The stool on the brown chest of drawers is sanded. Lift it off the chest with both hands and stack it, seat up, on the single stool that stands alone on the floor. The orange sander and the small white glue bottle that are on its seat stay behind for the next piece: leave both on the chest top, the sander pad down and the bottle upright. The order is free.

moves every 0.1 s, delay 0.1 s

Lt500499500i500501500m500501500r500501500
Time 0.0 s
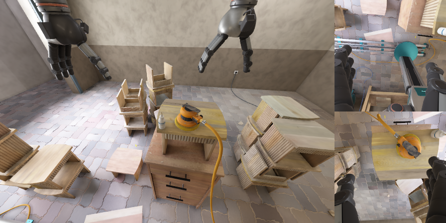C539 R550531353500600500401500513126t500425645i523574647m500574647r477574647e600491289 L435534345500600500599500487126t500576645i523426647m500426647r477426647e378499289

R499501500501497500500t500506500i500494500m500494500r500494500 L502501501500499499500t500494500i500506500m500506500r500506500
R498502499502491501500t500511500i500489500m500489500r500489500 L504503503499496497500t500488500i500512500m500512500r500512500e499505505
R497502499503485502500t500506502i500498501m500498501r500498501 L505505504498495496500t500488500i500512500m500512500r500512500e498509508
R496503500504481502500t500514504i500494502m500494502r500494502 L506506504498494496500t500490500i500511500m500511500r500511500e498509509
R495504499505477502500t500500499i500498499m500498499r500498499 L508507504498493495500t500493500i500511500m500511500r500511500e497510509
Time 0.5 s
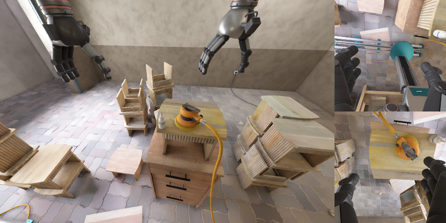C539 R549531353498600504400498496118t500432646i523567647m500567647r477567647e602492288 L437536347505600498600495493109t500565645i523438647m500438647r477438647e378501291

R494505498506473503500t500500498i500498499m500498499r500498499 L510508505498492493500t500494500i500511500m500511500r500511500e496514511
R493506498508469503500t500497497i500500498m500500498r500500498 L510509506497491493500t500494500i500511500m500511500r500511500e496514510
R493507498509466503500t500500498i500499499m500499499r500499499 L510510506496491493500t500493500i500511500m500511500r500511500
R494507498510466502500t500506502i500496501m500496501r500496501 L512511506496490492500t500492499i500511500m500511500r500511500
R494508498511466500500t500520503i500489502m500489502r500489502 L513512507495489491500t500492499i500504500m500504500r500504500
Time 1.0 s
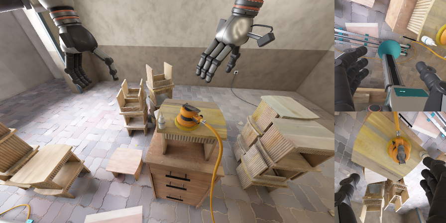C539 R545535352488598514419499442111t500435645i523563647m500563647r477563647e610496288 L443541349518598495598483510085t500556646i523454647m500454647r477454647e376507296

R494508497512465500500t500503500i500498500m500498500r500498500 L513513507494488491500t500491500i500505500m500505500r500505500
R495508498512465500500t500510501i500495501m500495501r500495501 L513513506494487490500t500490500i500504500m500504500r500504500
R496508498513466498500t500491498i500504499m500504499r500504499e517513498 L514514506493487490500t500494500i500500499m500500499r500500499
R496510497514467497500t500493498i500504499m500504499r500504499e516512497 L514515506492487490500t500493499i500505499m500505499r500505499e494519509
R496510496515467496500e516514497 L514516506491487490500t500500499i500501500m500501500r500501500
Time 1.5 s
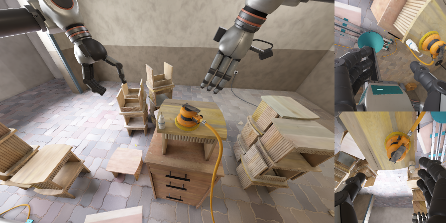C539 R542539351477594526472519406099t500442647i523559648m500559648r477559648e619504288 L451548353537592489588469536068t500545645i523460647m500460647r477460647e375513299

R497510497515467496500e517516498 L514516505490487490500t500496500
R498510497516468495500 L514516504490487490500t500489499i500505500m500505500r500505500
R498511496517469494500 L514516504490487490500t500497500i500500501m500500501r500500501
R498511496518469493500 L513516503489488490500t500494500i500503500m500503500r500503500
R499511496519469493500 L513516502488488490500t500503500i500498500m500498500r500498500
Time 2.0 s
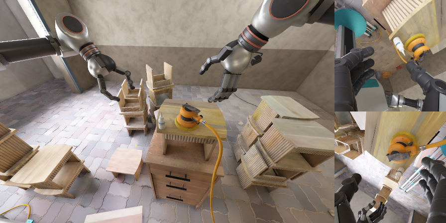C539 R540545349467587537532547418107t500437645i523562647m500562647r477562647e628512286 L459557355556581484569464563058t500538645i523463647m500463647r477463647e372522303

R499512496519470492500 L513517502488489490500
R500513496519470492500 L512517502488489491500i500498500m500498500r500498500
R501513496520471491500e515517492 L511516500487490491500
R502513495522473489500 L511516500487491491500
R501513495523474489500 L511515499488491492500
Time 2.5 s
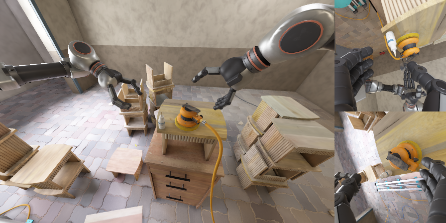C539 R540552347456577547575560472107t500437645i523562647m500562647r477562647e637522283 L467565356573565479549472583061t500540644i523461647m500461647r477461647e369531305

R501514495522474489500 L510515499488492492500
R503515495523474488500 L509514499488493493500
R504515495524475487500 L508513499489494494500
R504515495523478487500e512514487 L507511498490495494500
R503514495522480487500 L506511498491496495500e499508501
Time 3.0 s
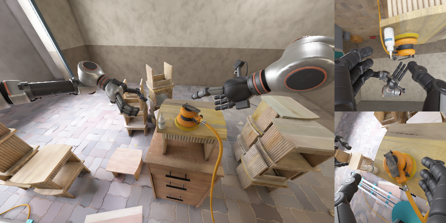C539 R541559344448565555585538535107t500437645i523562647m500562647r477562647e645533278 L472573355584550477534486593061t500541644i523461647m500461647r477461647e367540306

R503512495520482488500 L505510498492496495500e500505501
R503511496518485490500 L505508499493497496500e499507501
R503509497514488493500 L504507499494497497500
R502507498511491494500 L504507499494498497500
R501505499507494496500 L503505499495498498500
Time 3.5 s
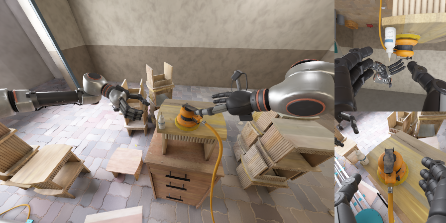C539 R542565343443556560574505567107t500437645i523562647m500562647r477562647e650539272 L475577355589540476527498596061t500541644i523461647m500461647r477461647e367544306

L501502499498499499500
R500500500
L500500500
hold
R497504503 L504503498500498500500
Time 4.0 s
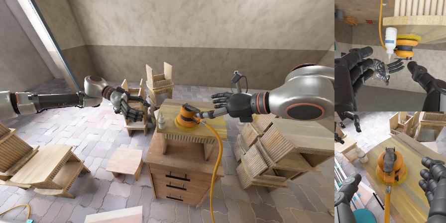C539 R542566342442554560572500569107t500437645i523562647m500562647r477562647e651541271 L475578354590537476526500597061t500541644i523461647m500461647r477461647e367545307

R493511508 L509508495500496500500
R489517512 L513512493501493500500
R486521515 L517515492501491500500
R485521515 L518515492500492500500
R487518514 L518512494500495500500
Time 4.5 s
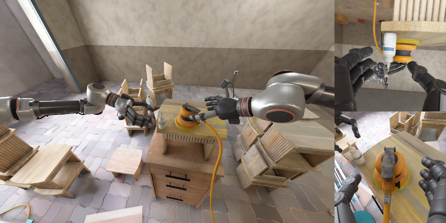C539 R537574348442555560572500569107t500437645i523562647m500562647r477562647e647542278 L482584351592538486515500599061t500541644i523461647m500461647r477461647e366548305

R488515513 L519510496
R487513514 L521510496
R488512513 L519508497
R489510511e490500513 L516507499e508500510
R493506507 L511504499e506499507
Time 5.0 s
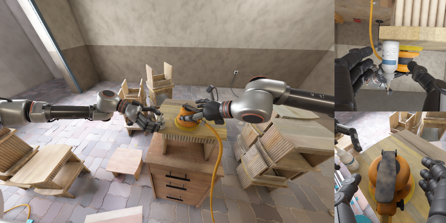C539 R530582355442555560572500569107t500437645i523562647m500562647r477562647e641545288 L493589349592538489512500599061t500541644i523461647m500461647r477461647e369551310

Le501500502
R500500500
hold
Rt500501500 L500500500t500499501i500501500m500501500r500501500
Rt500508500i500494500m500494500r500494500 Lt500494501i500506500m500506500r500506500
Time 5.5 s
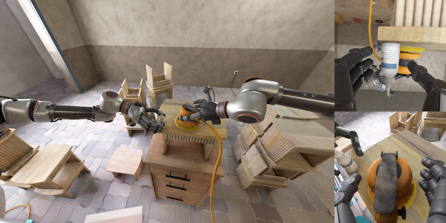C539 R529583357442554560572500569107t500437645i523562647m500562647r477562647e639545290 L495590349592538489512499599061t500541644i523461647m500461647r477461647e371550312

Rt500513500i500489500m500489500r500489500 Lt500488501i500512500m500512500r500512500
Rt500511500i500488500m500488500r500488500 Lt500488500i500512500m500512500r500512500
Ri500488500m500488500r500488500 Lt500488500i500512500m500512500r500512500
Rt500504500i500488500m500488500r500488500 Lt500495498i500503499m500503499r500503499
Rt500504500i500488500m500488500r500488500 Lt500485496i500508498m500508498r500508498
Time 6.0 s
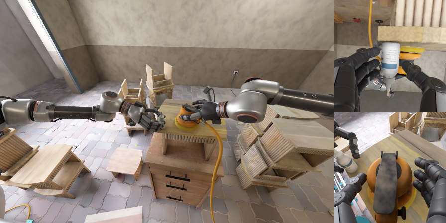C539 R529583357442554560572500569083t500448645i523549647m500549647r477549647e639545290 L495590349592538489512499599036t500529645i523474647m500474647r477474647e371550312

Rt500506500i500495500m500495500r500495500 Lt500496500i500503500m500503500r500503500
Rt500508500i500495500m500501500r500495500 Lt500491498i500505499m500505499r500505499
Rt500498500i500499500m500499500r500499500 Lt500486495i500508498m500509498r500507498
Rt500510499i500493499m500491499r500493499
Rt500522497i500488498m500484498r500488498 Lt500488496i500508498m500510498r500506499
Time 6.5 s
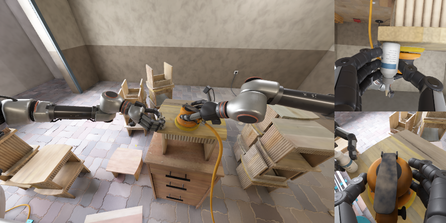C539 R529583357442554560572500569076t500451645i523540647m500545647r477540647e639545290 L495590349592538489512499599025t500520643i523479646m500477646r477482645e371550312

Rt500531495i500484498m500480498r500484498 Lt500492498r500502501
R500496500r500488498 L500497500t500494499i500506499m500509498r500501501
R500491500t500531495i500485498m500476497r500485498 L500492500t500495499i500505499m500506498r500499500
R500486500t500527496i500487498m500477497r500487498 L500487500t500496499i500503500m500505499r500498500
R500482499t500525496i500488498m500477497r500488498 L500484499t500498499i500501500m500503499
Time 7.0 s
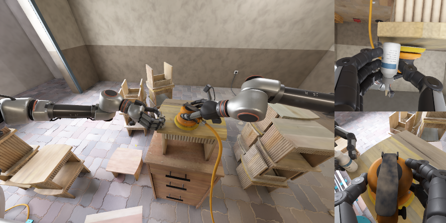C539 R529581357442555560572500569072t500454645i523534646m500544647r477534646e639544290 L495588349592538489512500599026t500521644i523479646m500478646r477483645e371550311

R500484499t500523497i500490499m500479497r500491499 L500487498t500499500r500498501
R500489498t500521497i500491499m500480497r500492499 Li500501500m500503499r500498501
Rt500520498r500493499 Lt500499500
Ri500492500m500481498 L500500500t500499500
Rt500519498 Lt500499500i500500499m500502500r500499500
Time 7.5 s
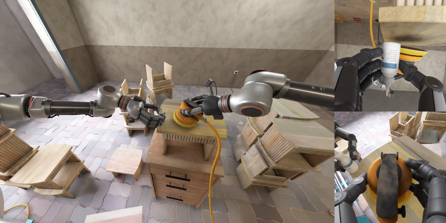C539 R529576357442554561572500569072t500454645i523534646m500543647r477533646e639542289 L495584349592538489512500599027t500523644i523479647m500478646r477481646e371547311

Ri500493500
Ri500494499m500482498 Lt500499500r500499500
Li500501500m500503499
Lt500498499i500502500
Rt500518498i500495499r500494499 Lt500497499r500501500
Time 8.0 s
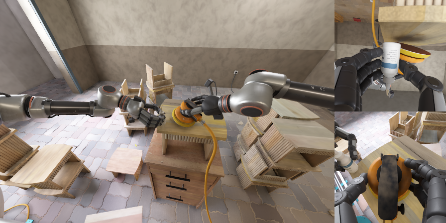C539 R529576357442554560572500569072t500454645i523533646m500543647r477533647e639542289 L495584349592538489512500599028t500523645i523479646m500478647r477480646e371547311

Rm500483498
Li500501500
hold
hold
Lt500498500
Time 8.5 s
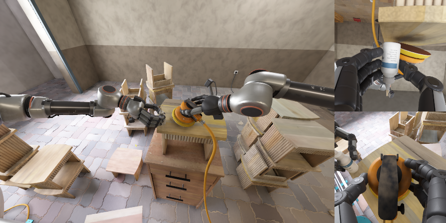C539 R529576357442554560572500569072t500454645i523533646m500543647r477533647e639542289 L495584349592538489512500599027t500523645i523479646m500478647r477480646e371547311

Lr500499500
Lm500502500
Lt500499499
Li500500501
hold
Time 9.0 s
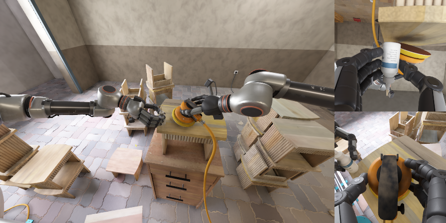C539 R529576357442554560572500569072t500454645i523533646m500543647r477533647e639542289 L495584349592538489512500599028t500523645i523479646m500478647r477480646e371547311

Lt500499500
R499498497 L498500499t500497500i500501499
R495498490500502500500 L492499498500499500500i500502499r500501500
R489497481500503500500 L485499496m500503499
R483496472500504500500 L479498494500499500500i500501500
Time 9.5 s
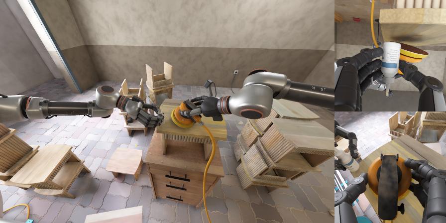C539 R527577354443554562573500568072t500454645i523533646m500543647r477534647e638541289 L492584348592538490511500599027t500523645i523479646m500478647r477480646e369547310

R478497466500505499500 L476499493500499500500t500499499
R475497460499506499500e477484519 L474501493500498500500m500502499r500499500
R472497455499507500500e468481525 L473506494
R470497452500507500500e455477530 L473513494500498500500t500499500i500500499
R470502452500508499500e442478536 L476522494500497500500t500498500i500500499
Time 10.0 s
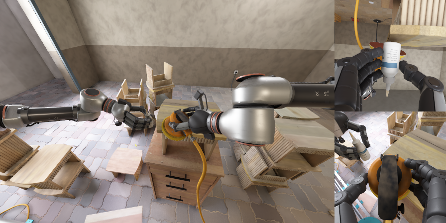C539 R514576333450554567580500560072t500454645i523533646m500543647r477534647e628535298 L479585345592538493508500600028t500523644i523479647m500478647r477480646e361549299

R474518459499509499500e433490538 L485531496t500496500i500501500m500503500r500501500
R480532470499509500500e433501534 L494535498500498500500t500495499i500502500r500502500
R489532485500506500500e442476514 L499530500
R497527494500504500500e442430488 L501522500500499500500m500504499
R502524498499504500500e439425477 L501518499500499500500t500498499i500501500
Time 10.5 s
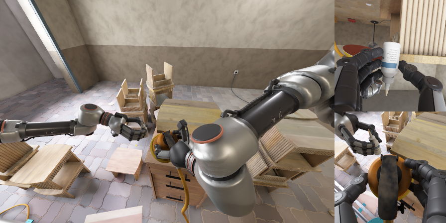C539 R504588317459554574588500548072t500454645i523533646m500543647r477534647e595526314 L474601344593537496504500600027t500522645i523479646m500478647r477481646e357556293

R503523498499505499500e451465489 L499517497500498500500m500503499r500499500
R501532499499506499500i500495500r500492498e461511510 L499525499t500499500
R501547500499507500500e461542524 L501536502500498500500
R501555501499507500500e460555524 L502542503500497500500t500499500
R500556499499508499500e463559519 L501542501500497500500m500502499
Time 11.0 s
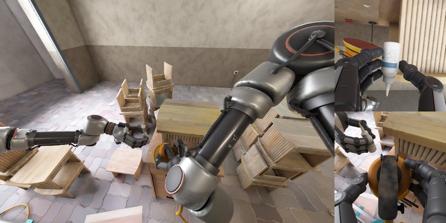C539 R504609318467554577592500539072t500454645i523533646m500543647r477534646e568517315 L474617344593537499501500600027t500523645i523479647m500478647r477480646e358562295

R500555497500508499500e468560514 L501539499500498500500
R500554498500508500500e475557510 L502537499500498501500t500499500
R507547508499507500500e491542506 L505534502m500502500r500499500
R516535521499505500500e510522504 L506531505
R523520529e524502503 L506528504
